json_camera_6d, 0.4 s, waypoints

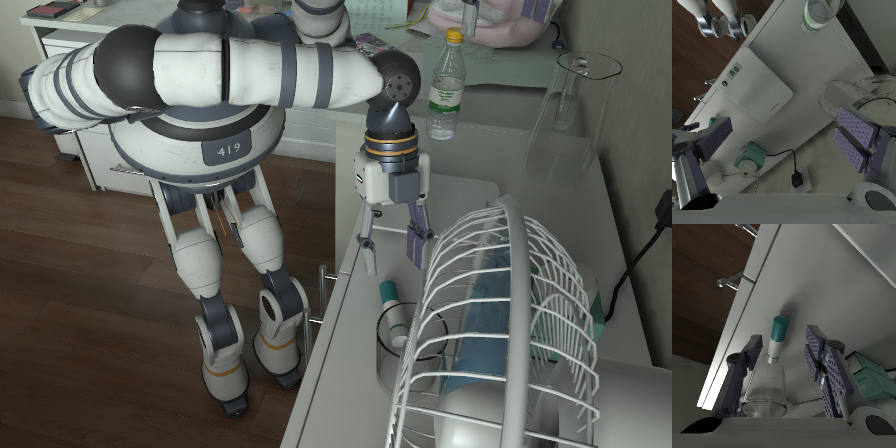R 77 44 680, 7 89 46, 95 -19 23, 55. L 239 -284 734, 0 76 65, 86 -33 39, 120. Camera 1348, 0 -76 -65
{"right": {"position": [0.077, 0.044, 0.680], "rotation": [-0.294, -0.419, 0.859, 0.953, -0.194, 0.231], "gripper": 0.055}, "left": {"position": [0.239, -0.284, 0.734], "rotation": [-0.515, -0.558, 0.651, 0.857, -0.334, 0.392], "gripper": 0.120}}

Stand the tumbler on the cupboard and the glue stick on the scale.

{"right": {"position": [0.075, 0.071, 0.676], "rotation": [-0.103, -0.447, 0.888, 0.994, -0.067, 0.082], "gripper": 0.057}, "left": {"position": [0.239, -0.284, 0.734], "rotation": [-0.515, -0.558, 0.651, 0.857, -0.334, 0.392], "gripper": 0.120}}
